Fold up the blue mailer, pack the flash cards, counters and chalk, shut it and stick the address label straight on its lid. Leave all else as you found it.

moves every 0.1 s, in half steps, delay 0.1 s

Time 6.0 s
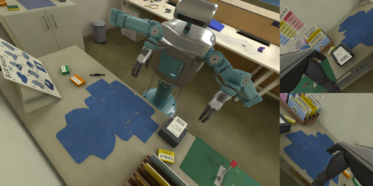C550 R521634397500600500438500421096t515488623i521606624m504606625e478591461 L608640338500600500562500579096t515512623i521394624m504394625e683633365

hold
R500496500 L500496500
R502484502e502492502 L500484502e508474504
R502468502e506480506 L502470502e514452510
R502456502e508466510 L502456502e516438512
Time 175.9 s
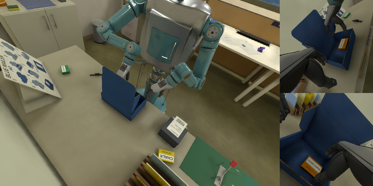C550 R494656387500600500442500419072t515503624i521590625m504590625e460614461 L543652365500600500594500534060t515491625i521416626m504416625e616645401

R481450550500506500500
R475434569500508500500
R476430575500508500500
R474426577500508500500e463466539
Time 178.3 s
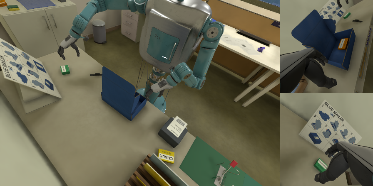C550 R403650432501600501413501451072t515503624i521591625m504590625e442591514 L543652365500600500594500534060t515491625i521416626m504416625e616645401

R412530510498510502500
R446516505
R482506502
hold
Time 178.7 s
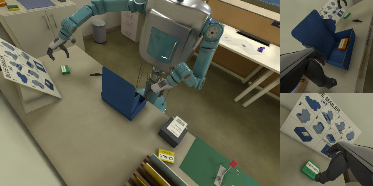C550 R385656435500600500410500457072t515503624i521591625m504590625e442593508 L543652365500600500594500534060t515491625i521416626m504416625e616646401

hold
hold
hold
R500532500t500503500i500498500m500499500
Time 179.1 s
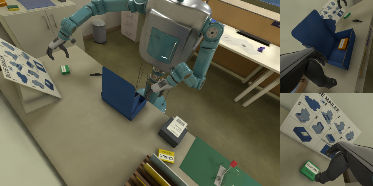C550 R385656435500600500410500457072t515503624i521591625m504590625e442593508 L543652365500600500594500534060t515491625i521416626m504416625e616646401

R500562500500498500500t500507500i500495500m500498499
R500582500500496498500t500501500i500499500m500499500
R498582500500496500500t500507500i500495500m500497500
R498578500t500499500i499500500m500499500
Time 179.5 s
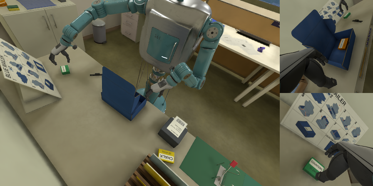C550 R385669435500600500411500455067t515507624i521588625m504589625e443598506 L543652365500600500594500534060t515491625i521416626m504416625e616646401

R500570500500498500500t500502500i500497500m500497500
R500556500t500502500i500498500m500499500
R500540500t500507500i500495500m500498500
R500520502t499500500i500499500m500498500
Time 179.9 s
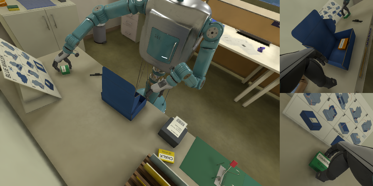C550 R385682435500600500411500454061t515509624i521585625m504587625e445605501 L543652365500600500594500534060t515491625i521416626m504416625e616646401

R500506500t500498500i500501500
hold
Rt500503500i500497500m500497500
Rt500509500i500491500m500492500
Rt500501500i500499500m500499500
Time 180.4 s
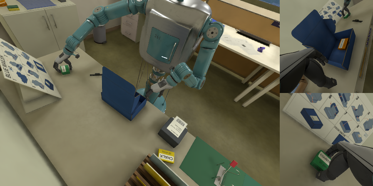C550 R385684435500600500411500454060t515509624i521584625m504585625e445606500 L543652365500600500594500534060t515491625i521416626m504416625e616646401

Rt500505500i500497500m500498500
Rt501510499i500494500m500497500
Rt501517498i500489499m500494499
hold
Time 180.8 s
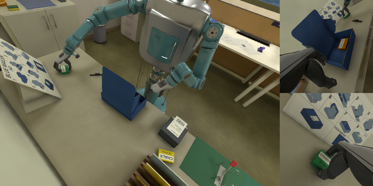C550 R385684435500600500411500454050t515515624i521579625m504581625e445606500 L543652365500600500594500534060t515491625i521416626m504416625e616646401

Rt501516497i500488498m500494499
Rm500494499
hold
hold
hold
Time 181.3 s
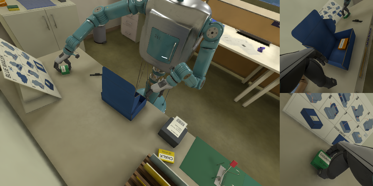C550 R385684435500600500411500454046t515517624i521578625m504579625e445606500 L543652365500600500594500534060t515491625i521416626m504416625e616646401

R500464500
R500428500e487460528
R498402502e485448532
R504398502
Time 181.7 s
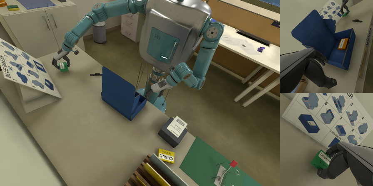C550 R385674435500600500411500454046t515517624i521578625m504579625e444602503 L543652365500600500594500534060t515491625i521416626m504416625e616646401

R524400498500498500500
R548416493500494500500
R576448490500492500500
R598480488500490498500
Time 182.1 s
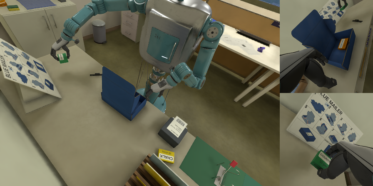C550 R391655434499600500412499452046t515517624i521578625m504579625e442593511 L543652365500600500594500534060t515491625i521416626m504416625e616645401

R608498488500490498500
R610504486500490500500
R610504486502488500500
R610504486502488498500
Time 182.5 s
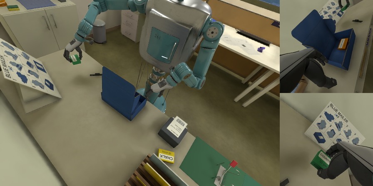C550 R414654431499600500416499445046t515517624i521578625m504579625e443591516 L543652365500600500594500534060t515491625i521416626m504416625e616645401

R610504486500488498500e500506494
R610504486500488498500
R608502486500488498500
R608504486500490498500
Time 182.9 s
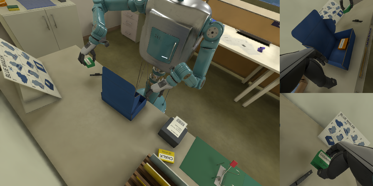C550 R437655428500600500421500438046t515517624i521578625m504579625e443593515 L543652365500600500594500534060t515491625i521416626m504416625e616645401

R608502486500490500500
R610504486500488500500
R610504486500488500500e505540448
R608502484500488498500
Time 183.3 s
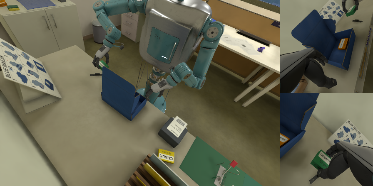C550 R460656425500600500427499432046t515517624i521578625m504579625e444600509 L543652365500600500594500534060t515491625i521416626m504416625e616645401

R603502472502488500500
R597504456502488500500
R583504434500488500500
R566502417500488498500e534530399
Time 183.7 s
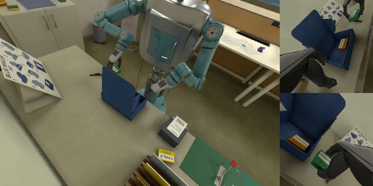C550 R481656418500600500433500426046t515517624i521578625m504579625e448611493 L543652365500600500594500534060t515491625i521416626m504416625e616646401

R550502405500488498500e534516401
R538502399500490500500e536508409
R532510399500490500500e538506419
R526522407498490500500e537506433
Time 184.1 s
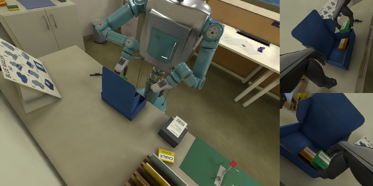C550 R491657398500600501439501421046t515517624i522578625m504579625e455616472 L543652365500600500594500534060t515491625i521416626m504416625e616646401

R511550434e529514463
R495572460498498500500e522520492
R490576480
R490566490
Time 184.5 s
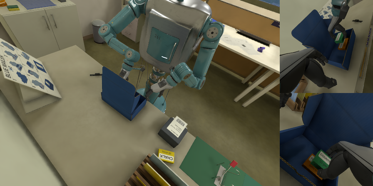C550 R493668385500600501442500419046t515517624i522578625m504579625e462618463 L543652365500600500594500534060t515491625i521416626m504416625e616646401

R494550496
R498536500
R500518500
hold
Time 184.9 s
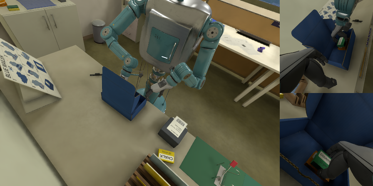C550 R492678384500600500442500419046t515517624i522578625m504579625e465622464 L543652365500600500594500534060t515491625i521416626m504416625e616645401

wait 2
Rt500508499i499494499m500497499
Rt500501500i500499500m500499500
Rt500499500i500501500m500501500
Rt500499500i500502500m500502500
Rt500499500i500502500m500503500
Rt500498500i500503500m500503500
Rt500491500i500508500m500508500
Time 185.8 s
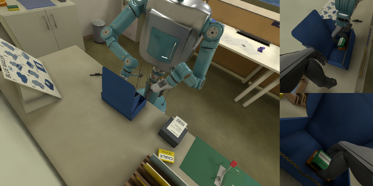C550 R492678384500600500442500419051t515514624i521580625m504581625e465623464 L543652365500600500594500534060t515491625i521416626m504416625e616645401

Rt500492500i500507500m500506500
Rt500494500
Ri500501500
hold
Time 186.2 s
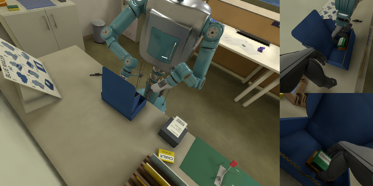C550 R492678384500600500442500419066t515506624i521587625m504587625e465622464 L543652365500600500594500534060t515491625i521416626m504416625e616645401

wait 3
R500490500
R500470500
R500448502
R504434506e484474492
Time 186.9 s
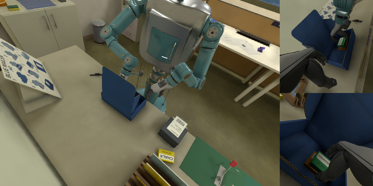C550 R492674384500600500442500419066t515506624i521587625m504587625e464622464 L543652365500600500594500534060t515491625i521416626m504416625e616645401

R506426510e482472488
R508422514e484472488
R508438512
R504468506
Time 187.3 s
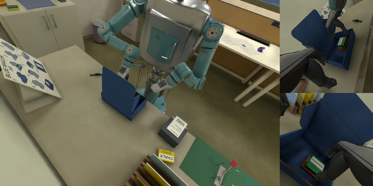C550 R494658386500600500442500419066t515506624i521587625m504587625e461617462 L543652365500600500594500534060t515491625i521416626m504416625e616646401

hold
hold
R509494526 L512494492488500510500t500503500i500497500m500497500
R515488556500498500500 L522486482476500520500t500506500i500494500m500494500e537512543
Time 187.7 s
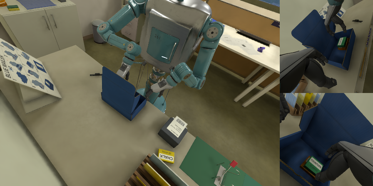C550 R494656387500600500442500419066t515506624i521587625m504587625e460615462 L543652365499600500594501534060t515491625i521416626m504416625e616645401

R502482574500492500500 L532482477471500527500e531518567
R476480577500486500500 L532482475473498527500e531514569
R449480571502480500500 L531484471475496527500e543506559
R435480563502474500500 L533484469477494528500
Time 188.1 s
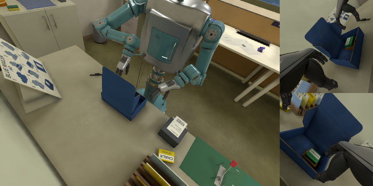C550 R492652402500600499448499415066t515506624i521587625m504587625e454614472 L549648359480596480591525532071t515496625i521410626m504410625e623648412

R429480559502472500500 L533486469481490530500
R429480557500472500500 L529486471485488532500
R435482551500474500500 L527488473489484534500
R445484543500480500500 L526490475493482534500
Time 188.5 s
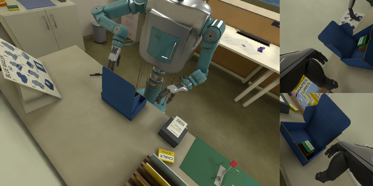C550 R478648415500600500466500406066t515506624i521587625m504587625e444603495 L555645352462586466580549533072t515497625i521410626m504410625e632648423

R467490527500488500500 L522492476495480534500
L520494476495480532500
L518496478495480532500
R500500498 L520494476495480532500e513494528
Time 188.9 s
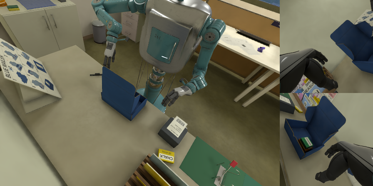C550 R472646419500600500473500404066t515506624i521587625m504587625e442596507 L559643347447573456560568541072t515497625i521410626m504410625e633647433

L521494470493480532500e526492509
L525492463491480530500e530492495
L525492455491478530500e534492483
L523494452491476530500e549484463
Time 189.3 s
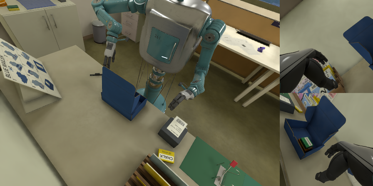C550 R472646419500600500473500404066t515506624i521587625m504587625e442596507 L563640339440557445537582544072t515497625i521410626m504410625e637646436

L521500450491474528500e557478443
L519504448492470524500e537484441
L513506446494468522500e485506466
L507508446498466518500e436526493
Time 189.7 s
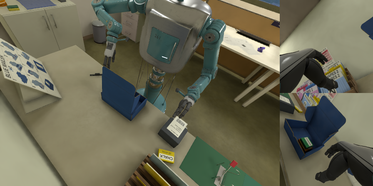C550 R472646419500600500473500404066t515506624i521587625m504587625e442596507 L567640328442542430511589544072t515497625i521410626m504410625e647643426

L501510452504466514500
L499512456512466510500e383534528
L495512462518468504500e394524518
L493510464520472500500e442510487
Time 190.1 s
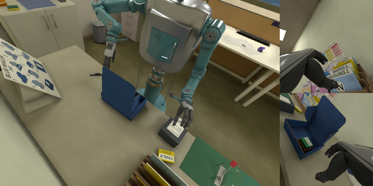C550 R472646419500600500473500404066t515506624i521587625m504587625e442596507 L568642317457541420491587549072t515497625i521410626m504410625e629649428

L493510464524478494500e497498448
L493514462530482489500e520492424
L491518464534486485500e512488422
R500500500 L487516466536490483500e500486426
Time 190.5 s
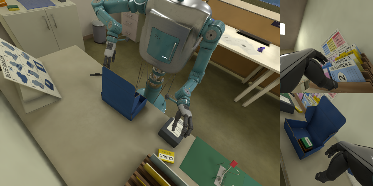C550 R472646419500600500473500404066t515506624i521587625m504587625e442596507 L567645310472557423486577562072t515497625i521410626m504410625e624649419

L487514468534496481500
L489514468534500479500
L491512468534504479500
L491510470534506479500
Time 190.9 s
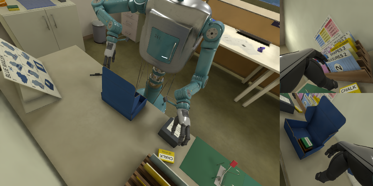C550 R472646419500600500473500404066t515506624i521587625m504587625e442596507 L565649303483578439494561579072t515497625i521410626m504410625e623646404

L491512472534508479500
L489512474534508481500
L491510474534510483500
L491510474534512487500
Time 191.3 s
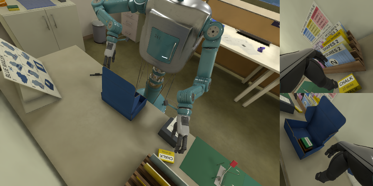C550 R472646419500600500473500404066t515506624i521587625m504587625e442596507 L564652298493592461506540592072t515497625i521410626m504410625e620640390

L492510476534512489500
L492510476536510491500
L494510476536508493500
L494510478534508495500
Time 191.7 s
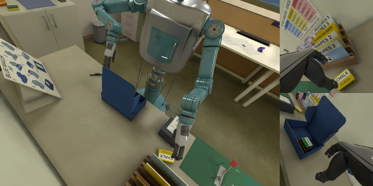C550 R472646419500600500473500404066t515506624i521587625m504587625e442596507 L562655294499599486516514598072t515497625i521410626m504410625e615632379

L496506486524506498500
hold
L500500500502500500500
hold
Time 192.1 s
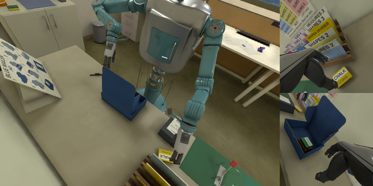C550 R472646419500600500473500404066t515506624i521587625m504587625e442596507 L562656292500600500520500598072t515497625i521410626m504410625e610626372

hold
L500522500
L500552500m500501500
L500574500t500498500i500501500
L500582500t500501500i500499500
